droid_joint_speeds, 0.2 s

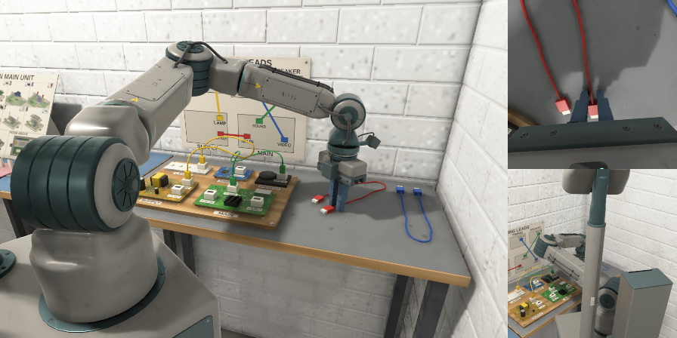R joints -44 74 -77 101 76 75 137, 583 -19 815, -1 0 -100, -18 -98 0, 14. Torso joints 480. Base. Camera -8 -413 1204, 59 70 -40, 76 -64 -1

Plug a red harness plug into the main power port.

[0.12, -0.01, 0.00, -0.23, -0.24, 0.26, 0.20, 0.67, 0.000, 0.000, 0.000, 0.00]
